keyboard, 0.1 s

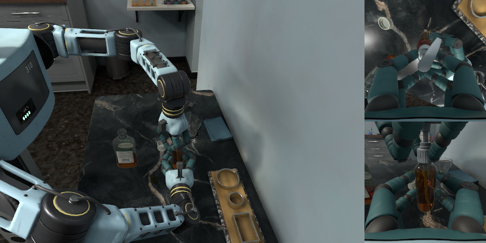R 2 616 539, -8 4 100, 100 -3 8, 29, tips 19 -22 130, 19 24 131, -19 23 131, -19 -22 130. L -12 557 531, 0 100 2, 70 2 -72, 17, tips 19 16 129, 19 -17 130, -19 -5 126, -19 5 126. Base. Camera 717, 2 65 76, 100 -3 0

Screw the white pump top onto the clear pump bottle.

R> x15 L> r2 x17 thumb -1 14 6 index 0 -25 11 middle 0 -16 9 ring 0 14 9
